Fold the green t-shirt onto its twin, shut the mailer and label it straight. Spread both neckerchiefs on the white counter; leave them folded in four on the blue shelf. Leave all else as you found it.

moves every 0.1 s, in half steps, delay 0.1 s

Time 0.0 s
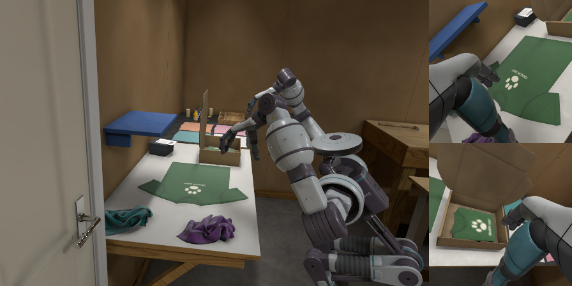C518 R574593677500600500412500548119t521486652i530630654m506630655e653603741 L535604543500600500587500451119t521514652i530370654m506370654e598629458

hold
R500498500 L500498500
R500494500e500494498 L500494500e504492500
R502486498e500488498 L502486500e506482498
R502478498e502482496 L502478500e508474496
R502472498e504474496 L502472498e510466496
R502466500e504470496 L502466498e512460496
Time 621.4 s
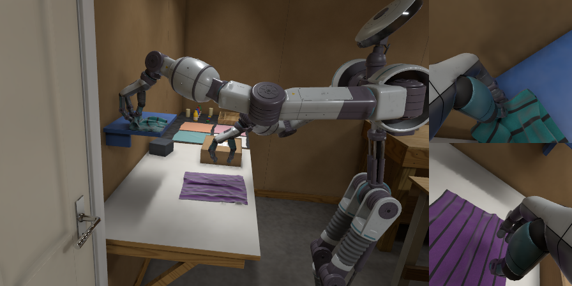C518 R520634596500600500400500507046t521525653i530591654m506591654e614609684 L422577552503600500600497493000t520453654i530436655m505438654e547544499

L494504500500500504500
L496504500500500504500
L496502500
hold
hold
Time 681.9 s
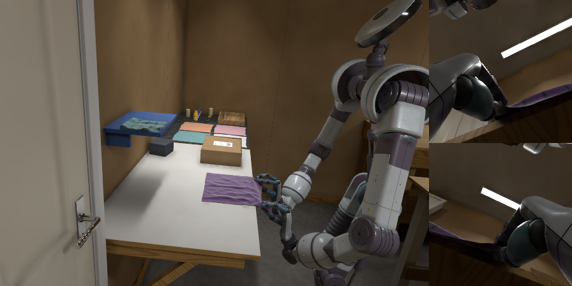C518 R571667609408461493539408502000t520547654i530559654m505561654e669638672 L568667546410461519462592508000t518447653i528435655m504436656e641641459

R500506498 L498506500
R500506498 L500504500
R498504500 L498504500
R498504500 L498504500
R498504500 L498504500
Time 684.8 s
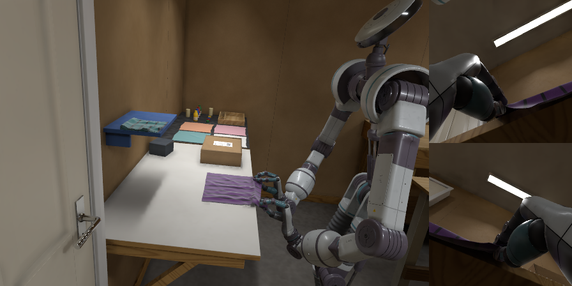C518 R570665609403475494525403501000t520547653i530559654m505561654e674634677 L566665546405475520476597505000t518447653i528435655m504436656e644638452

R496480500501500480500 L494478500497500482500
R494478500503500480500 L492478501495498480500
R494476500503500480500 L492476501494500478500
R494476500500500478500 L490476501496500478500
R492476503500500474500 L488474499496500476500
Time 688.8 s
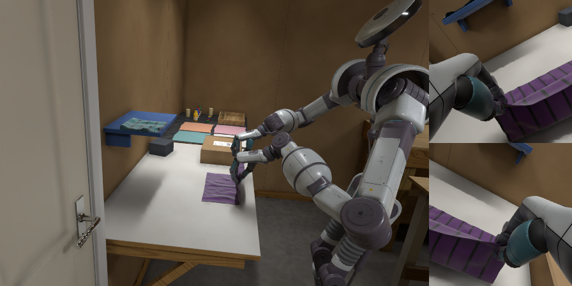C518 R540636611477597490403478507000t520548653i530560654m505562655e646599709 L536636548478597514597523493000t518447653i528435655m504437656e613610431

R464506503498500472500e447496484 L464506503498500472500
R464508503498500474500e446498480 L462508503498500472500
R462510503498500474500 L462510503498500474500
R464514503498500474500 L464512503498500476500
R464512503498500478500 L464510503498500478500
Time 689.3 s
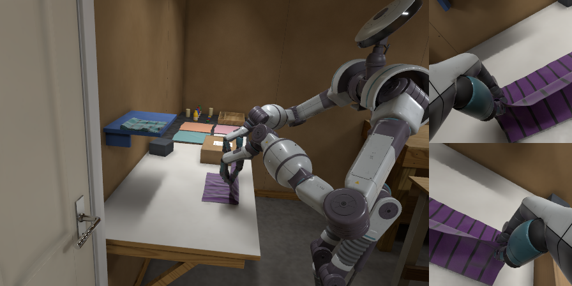C518 R532638612501599488400502507000t520549653i530560654m505562655e632598705 L528638549502599512600499493000t518447653i528435655m504437656e602607438

R464512503499500480500 L466512503498500478500
R466514503499500480500 L466514503499500480500e468490524
R466514503499500482500 L468516502499500482500e470490522
R468518502499500484500 L468520502499500484500
R470524502499500484500 L470524502499500484500
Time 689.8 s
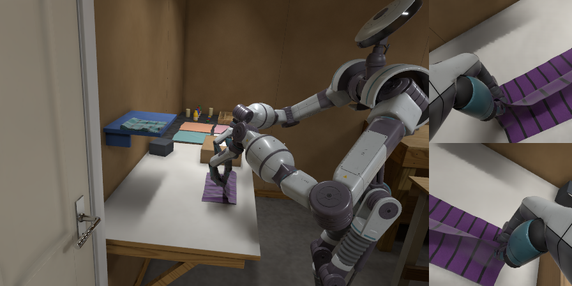C518 R523642612520597486402521507000t520549653i530560654m505562655e620598698 L519641550521597511598480493000t518447653i528435655m504437656e593605445

R470524502499500486500 L470522502499500486500
R472522502499500488500 L472522502499500488500
R476524502499500490500 L476524502499500490500
R478522502499500490500 L478520502499500490500
R480518501501500492500 L482518501499500492500
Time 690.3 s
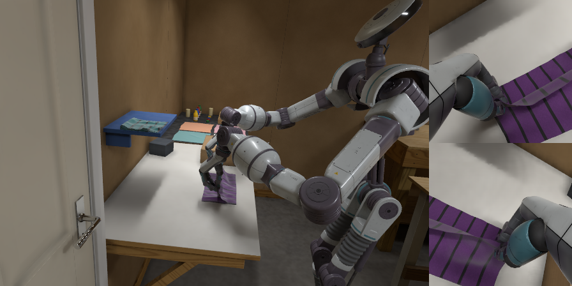C518 R516648613532593485406533506000t520549653i530560654m505562655e613600692 L512647550533594510594467493000t518447653i528435655m504437656e588605451

R484512499502500494500 L486514501500500494500
R492508501 L492510501
hold
hold
hold
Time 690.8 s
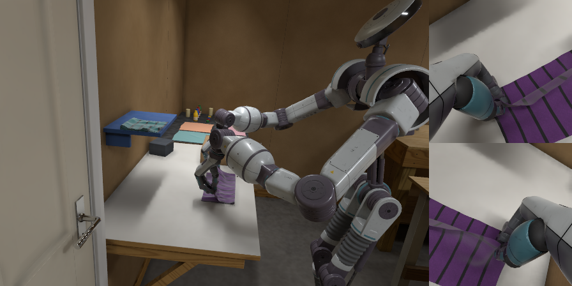C518 R513651613537592485408538506000t520549653i530560654m505562655e609600689 L509650550538592509593463493000t518447653i528435655m504437656e586606454

hold
hold
hold
hold
R500500500
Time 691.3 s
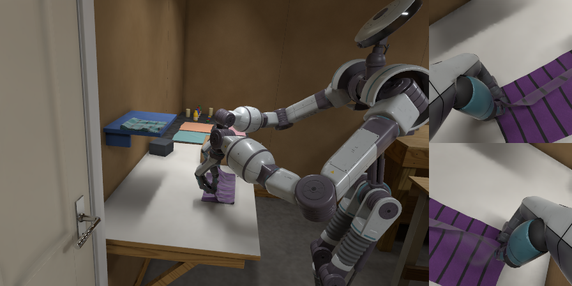C518 R513651613537592486408538507000t520549653i530560654m505562655e610600689 L509650551537592509593463493000t518447653i528435655m504437656e586606454

hold
hold
hold
hold
hold
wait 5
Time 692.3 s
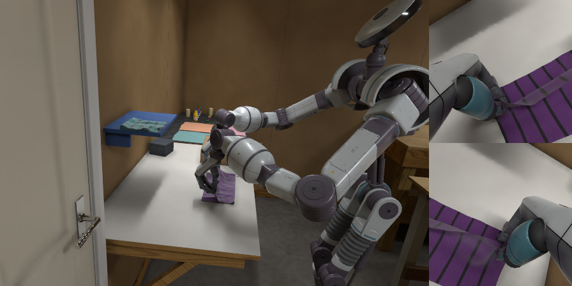C518 R513651613537592486408538507000t520549653i530560654m505562655e609600689 L509650551537592509593463493000t518447653i528435655m504437656e586606454

hold
hold
hold
hold
hold
hold
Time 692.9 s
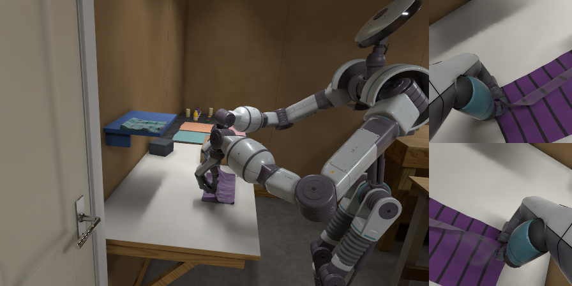C518 R513651613537592486408538507000t520549653i530560654m505562655e609600689 L509650551537592509593463493000t518447653i528435655m504437656e586606454

hold
hold
hold
hold
hold
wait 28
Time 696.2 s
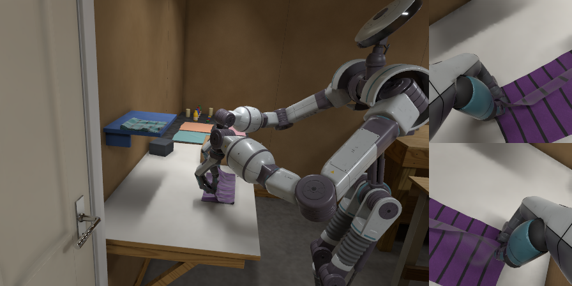C518 R513651613537592486408538507000t520549653i530560654m505562655e609600689 L509650551537592509593463493000t518447653i528435655m504437656e586606454

hold
hold
hold
hold
hold
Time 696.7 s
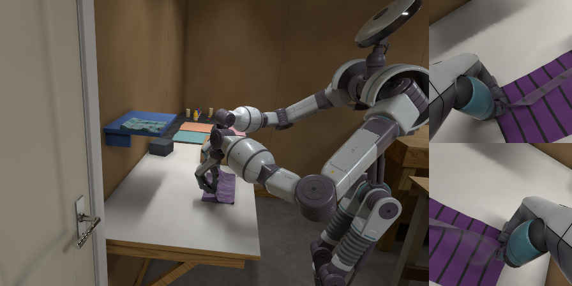C518 R513651613537592486408538507000t520549653i530560654m505562655e609600689 L509650551537592509593463493000t518447653i528435655m504437656e586606454

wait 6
Ri498481491
hold
hold
hold
hold
R498502500500500496500 L498502498500500496500
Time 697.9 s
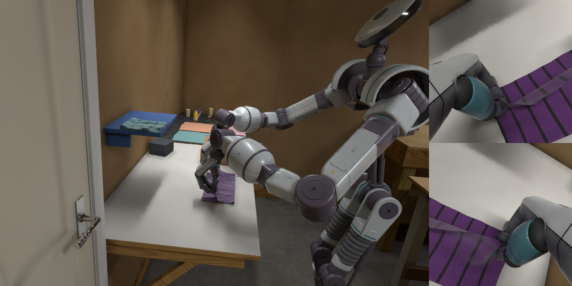C518 R513651613537592486408538507000t520549653i530561654m505562655e609600689 L509650551537592509593463493000t518447653i528435655m504437656e586606454

R496506500499500492500 L496506498499500490500
R492510501499500486500 L490510499499500486500
R490512501499500482500 L488512501499500482500
R488512503499502482500 L488512499499500480500
R488512503499500482500 L490514499499500480500
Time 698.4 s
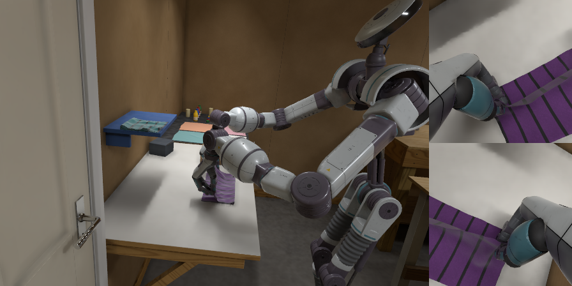C518 R512653613546587485412548506000t520550653i530561654m505562655e606600686 L508652550548588509588453493000t518447653i528435655m504437656e583605458

R490512503499500480500 L490514499499500480500
R490510503499500482500 L490512499499498480500
R490512501499500482500 L488512499499500482500
R492514503499500482500 L490514497497500482500
R492508501499500486500 L490510499497500486500
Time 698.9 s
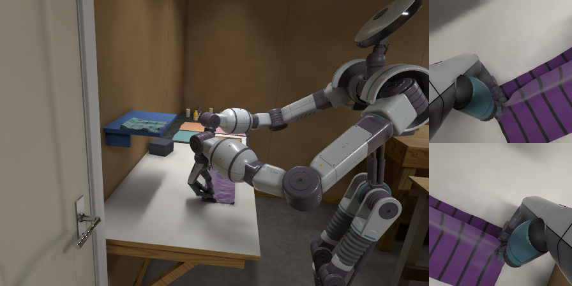C518 R510656614560578483422562506000t520550653i530561655m505562655e599600679 L506655550562578508578438494000t518447653i528435655m504437656e578604466

R494504502499500490500 L494508498499500490500
R498502500500500494500 L498504500500500494500
R500502500
hold
hold
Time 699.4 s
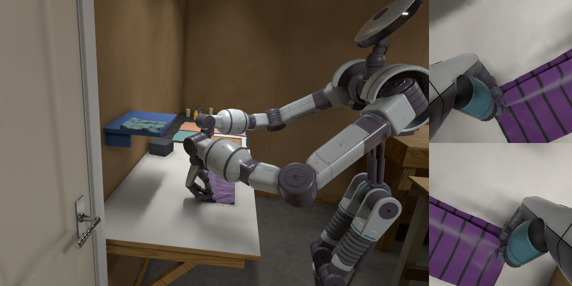C518 R509656614565574482426567505000t520550653i530561655m505562655e595599675 L505656550567573508574433495000t518447653i528435655m504437656e575603470

hold
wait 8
R498498500t505528488e498492504
R496498500500500502500t504517493i499492497m501497497 L496498500500500502500t506482492i501511495m502504496
R494496500500500504500t502494500i500512502m501511499 L494496500500500504500t504506499i502490500m501489498
R494496500500500506500t502479501i500523501m500529502 L492496501500500506500t504522501i501475501m501472501
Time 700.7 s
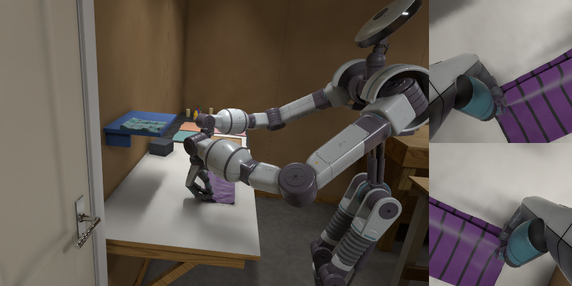C518 R509656614565574482426567506000t520550653i530562655m505563655e595598676 L505656550567574508574433495000t518447653i529434655m505436656e575603470

R492494499500500506500t502474501i500527499m500525501 L492496501500500506500t503527501i500480500m501478500
R492494499500498506500i500519499m500516500 L492494503500500506500t501523501i500484500m500485500
R492494499500498506500t500492500i500509499 L492496503500500506500t500511500i500494499m500490499
R492494499500500506500 L492496503500500506500t500504500i500497500m500492499
R492494499500500506500 L492496501500500506500
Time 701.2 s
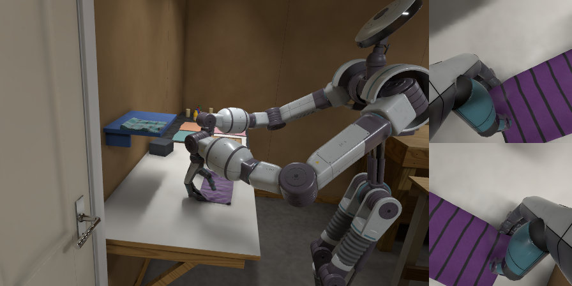C518 R507655614561577483422563505045t521525653i530590655m506590655e595598677 L502655550563577508578437494043t522474653i530410655m506412654e575602469

R492496501502500506500 L492496501500500506500m500496500
R494496500502500506500 L494496502
R496496498500500504500 L496496502500500504500m500501501
Lt500499500m500503501
R500500500 Lm500504500
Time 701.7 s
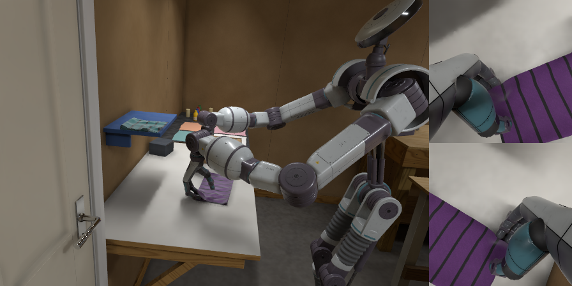C518 R505654614557580484419559506046t521525653i530591655m506591655e595597677 L501654551559580508581441494048t522475653i530409655m506405654e575602468

hold
Lm500501500
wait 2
R492500501500500502500 L492498501500502502500
R484498501502500506500 L484498501498502506500
R476494502503498510500 L476494502499502510500
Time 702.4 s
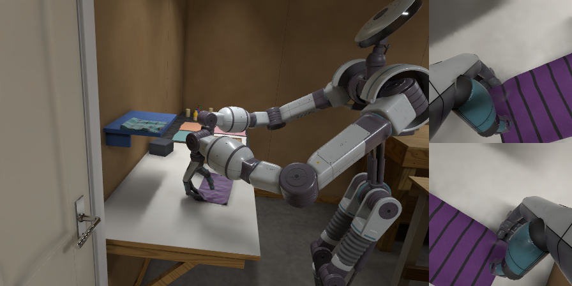C518 R505654614557581484419558506046t521525653i530591655m506591655e595597677 L500654551559581508581442494045t522475653i530409655m506409654e575602468

R474492502503498514500 L474492504499502512500
R476490500503498516500 L474490502497502516500e494488494
R482488499505498518500 L482488503497502518500
R492486501505498518500 L492486501497502518500
R500484500505500518500 L502484500499500518500
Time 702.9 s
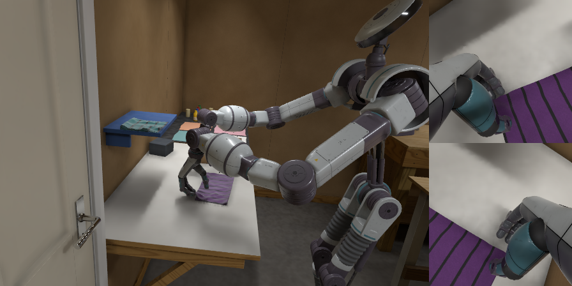C518 R498652614547587488412548506046t521525653i530591655m506591655e595596678 L493652551548587505587452493045t522475653i530409655m506409654e574600468

R504480500503500518500 L504480500499500518500
R504476500503500518500 L504476500499502518500
R504472500503498518500 L502472500497502518500
R504472500505498518500 L502472500497500518500
R504472498505498516500 L502470502499500516500
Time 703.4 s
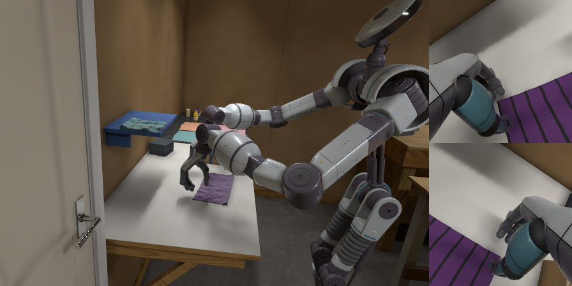C518 R498647614532594492406533507046t521525653i530591655m506591655e599596683 L493647551533594503594467493045t522475653i530409655m506409654e577600462

R504474500503500514500 L504472500499502514500
R502478500501500510500 L502478500499502512500
R502484500503500508500 L502484500499500508500
L500492500
R500498500
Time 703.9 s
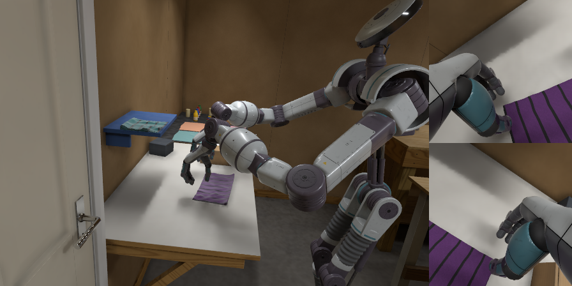C518 R498640614521598495403521507046t521525653i530591655m506591655e602596687 L494640551521598502597479493045t522475653i530409655m506409654e578599458

hold
hold
R502500498498494500500t500503500i500498500m500497499 L502500502500500502500t500502500i500498500m500498500
R506500496498488502500t500506500i500495500m500494499 L506500502500502502500t500506500i500495500m500495500
R508500495498484504500e507492514 L510502501500502504500t500509500i500491500m500492500
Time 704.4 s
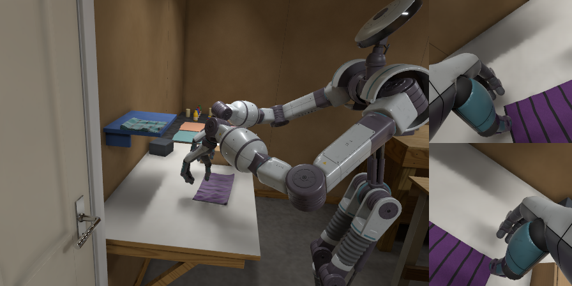C518 R498640614521598495402521506044t522526653i530591655m506590655e603595687 L493640551521598502598479493046t522475653i530409655m506409655e578599458

R510500493498480504500t500505500i500495500m500495500 L512504501500502504500t500511500i500490500m500490500
R512500493498474504500t500504500i500495500m500496500 L514506501500502504500t500511500i500489500m500489500
R515502489498470502500t499500500i500499500m500501500 L516506501500502506500t500509500i500491500m500491500
R517502489496466504500t500506498i500496499m500498499 L518506501499502508500
R519502487496462504500t500501500i500499500m500499500 L520508501499504508500
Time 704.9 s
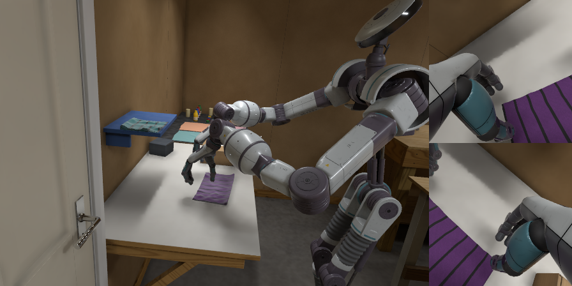C518 R501640612518598498403518486030t522532653i530583655m506583654e605594690 L497641551517599502598483491075t521490653i530394655m506394655e581601456

R519502489496462504500t500502500i500499500m500499500 L520510501500504506500e513502483
R519502487494462506500t501507499i500495499m500499500 L518510503500504506500
R519506487494462506500t501515496i500490498m500496499 L516510501501502508500
R521508486496460504500t500499500i500501500m500500501 L516512501501502508500
R521508486496460504500t499493502m500500501 L516514501499502508500
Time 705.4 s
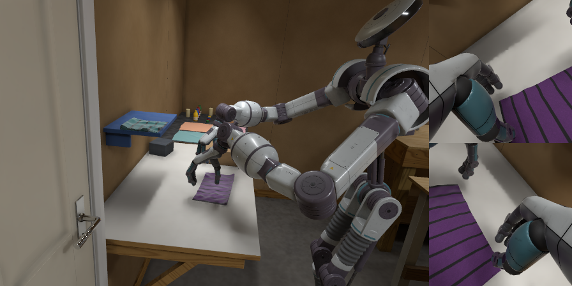C518 R506641609513599501413512453017t522542651i530577653m506581654e609593694 L501643552510599501599490488079t521492653i530392655m506392655e585602452

R521506486496462504500 L514512503499504508500
R521508486496462504500 L514514501500504506500
R521510486496462504500i500500501 L512514499500502506500
R521510486496462504500 L512516499500502504500
R521512486496462504500 L512518501500502504500
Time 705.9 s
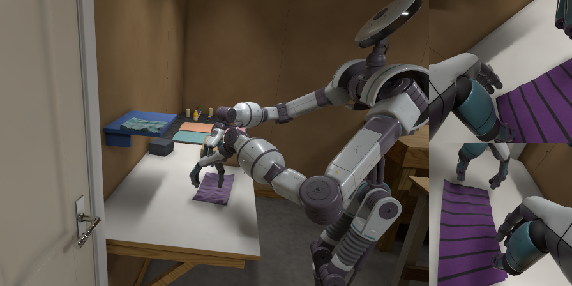C518 R511643605508600502435506425026t521535653i530582654m506581655e610593695 L505647552503600500599497486080t521492653i530392655m506392655e589604449

R521512488496462504500 L510518501
R521516486496462504500 L510520501500500504500
R519524487496464504500 L508520501
R517532487496468502500 L508520499500502502500
R515534489498472502500e495508492 L506516500500502502500
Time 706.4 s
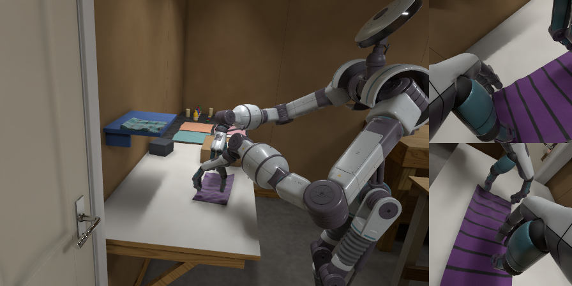C518 R516647602502600501464501407026t521535653i530581655m506581655e610594694 L507652552500600500599500485080t521492653i530392655m506392655e592607448

R513532491498476502500e495506492 L504514500
R512526493498482502500 L504512502500500502500
R508518495498486502500 L502508502
R506512498
hold
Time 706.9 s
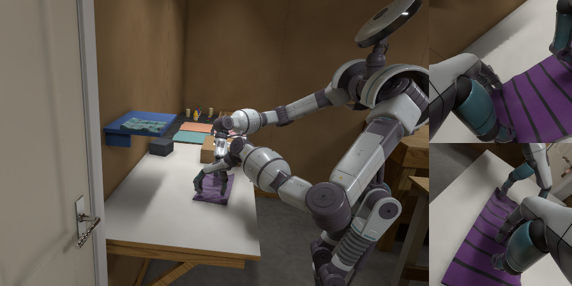C518 R519654599500600499483499401026t521535653i530581655m506581655e610597692 L508655552499600501599501484080t521492653i530392655m506392655e594609448

hold
hold
R500506500 L500506498
R500516500 L500518498
R500526500 L500526498
R500528500502500498500 L500528500
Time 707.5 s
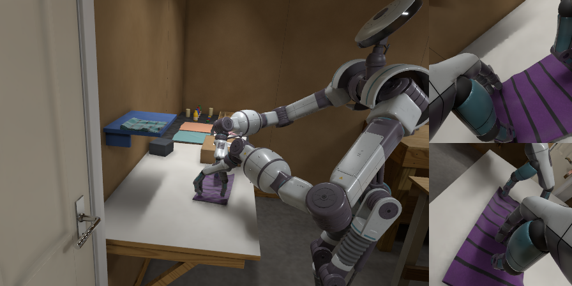C518 R520657599500600499484499401026t521535653i530581655m506581655e610597692 L508657552499600500599501484080t521492653i530392655m506392655e594609448

R500522498 L500522500
R500514498 L500514500
R500512500
L502512500
R498510500500500500500 L500510500
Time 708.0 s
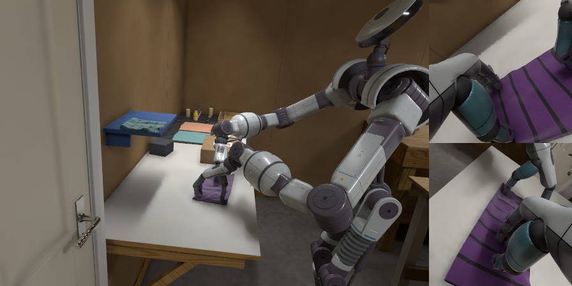C518 R520661599500600500484500401026t521535653i530581655m506581655e610599690 L508660552499600500599501484080t521492653i530392655m506392654e595610449

Rm500501500 L500508500
R498508500
R498506502i500501500
L500506498
R498504500t501500500
